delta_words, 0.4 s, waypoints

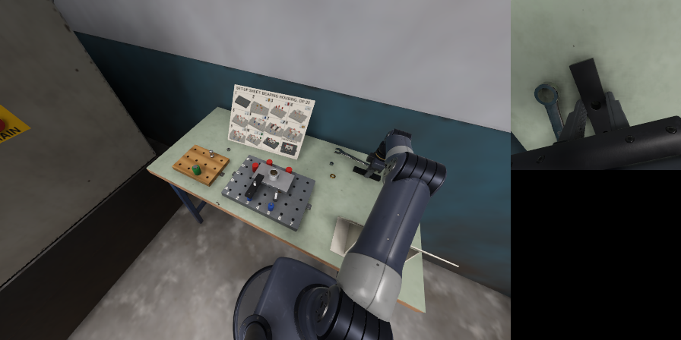R 562 683 507, 0 100 0, -52 0 -85, 30. Base. Head 28 52. Camera 698, 0 79 61, 100 0 0

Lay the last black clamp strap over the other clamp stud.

R left 4 up 11 near 1 ccw 1 close 30 B500500500 E499500
